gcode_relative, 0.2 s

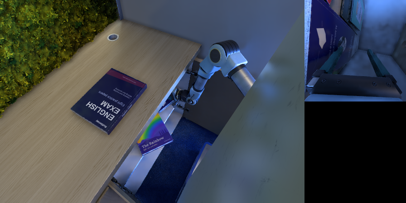R 796 -300 81, 95 6 -30, 30 1 95, 80. Camera 415 301 1028, 33 -45 -83, -84 -53 -5

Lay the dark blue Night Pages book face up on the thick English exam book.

G91 G1 X-0.1 Y0.0 Z-1.5
